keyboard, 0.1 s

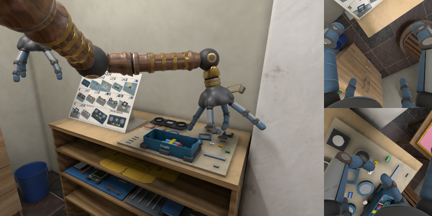R 236 298 664, 22 96 -18, -65 1 -76, 26, tips 0 -23 163, 146 0 157, 0 22 163, -146 0 158. L -567 112 874, 0 100 0, 95 0 -30, 195, tips 0 110 179, 110 0 179, 0 -110 179, -110 0 179. Camera 373, 0 29 96, 100 -1 0

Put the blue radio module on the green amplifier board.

R> a5 f5 s5
